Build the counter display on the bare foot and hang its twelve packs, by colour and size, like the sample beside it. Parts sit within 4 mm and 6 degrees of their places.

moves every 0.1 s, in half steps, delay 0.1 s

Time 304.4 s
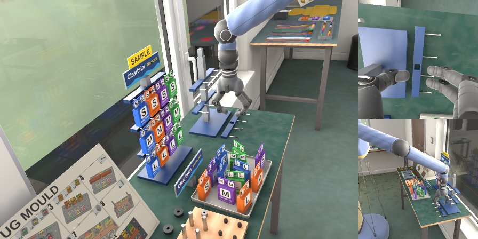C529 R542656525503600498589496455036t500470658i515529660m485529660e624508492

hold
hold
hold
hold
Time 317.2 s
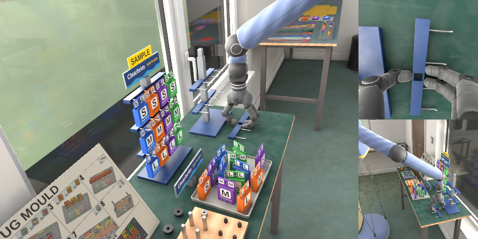C529 R551670522503600498587497450025t500476658i515523660m485523660e630517491

Ri500499500m500499500
Rt500502498i500497498m500497498
Rt500508497i500494497m500494497
Rt500511495i500492496m500492496
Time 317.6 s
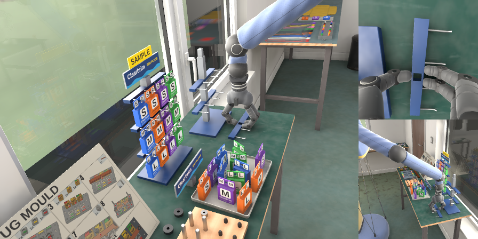C529 R551670522503600498587497450023t500475657i515521659m485521660e630517491

hold
Rt500511496i500491497m500491496
hold
Ri500490497m500490496
R502498496
R502492496
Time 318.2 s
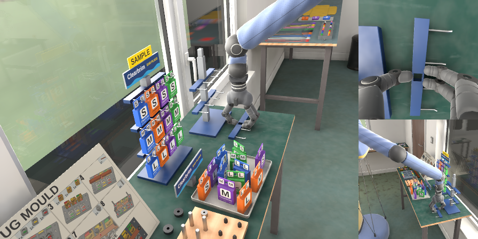C529 R551670522503600498587497450020t500477657i515520659m485520659e630517491

R500484497
R500470497
R500462497
R502456499
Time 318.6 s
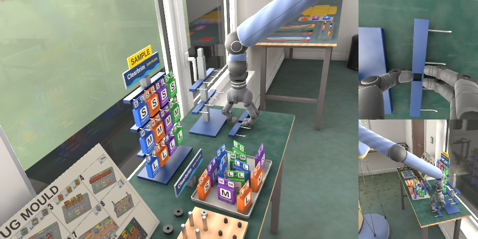C529 R551666522503600498587497450020t500477657i515520660m485520659e631516492

R502458499
R500474497
hold
R500496497
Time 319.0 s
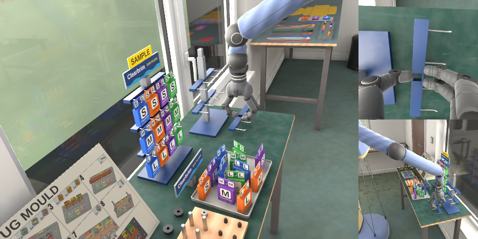C529 R551660522503600498587497450020t500477657i515520660m485520659e634511493

hold
R500488497
R502458496
R504424495
